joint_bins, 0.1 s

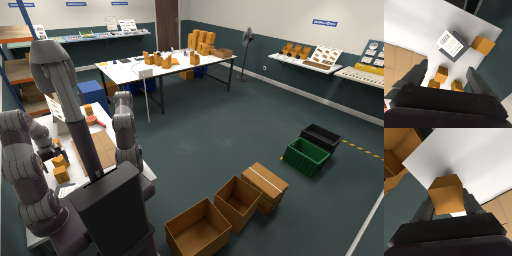R joints 35 32 30 119 -24 -1 24, 287 -345 860, 1 0 -100, 58 82 0, 65. L joints -20 22 8 110 0 41 20, 409 59 1037, 0 0 -100, 0 100 0, 94. Torso joints 752. Base. Camera -629 129 1854, 53 -61 -59, -74 -67 3

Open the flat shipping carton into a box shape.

128 127 141 116 129 128 127 154 128 128 128 128 128 128 128 255 128 128 128 128
